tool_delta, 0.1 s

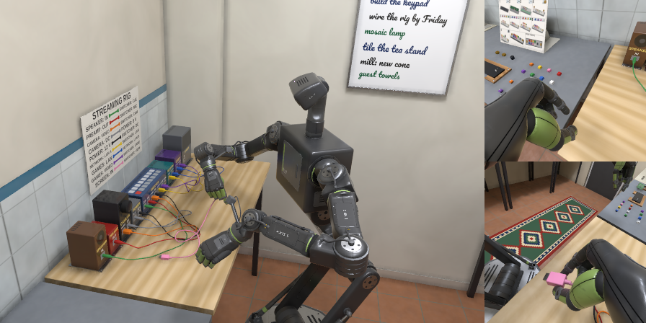R -36 883 1537, 39 92 4, 10 0 -99, 8, tips 16 30 124, 15 61 125, 7 45 63, -10 43 56, -22 42 51. L -86 846 1098, -29 87 39, 81 1 58, 10, tips 15 -29 124, 15 -65 126, 6 -43 74, -10 -40 66, -21 -39 59. Base. Camera 1826, 2 42 91, 100 -4 0

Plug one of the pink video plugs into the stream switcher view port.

R516457495493500516492t502515496i503485495m500500500r500500500l500500500 L501501500500500500499t499499500i500500500m500501499r500500499l500500500 B500500500
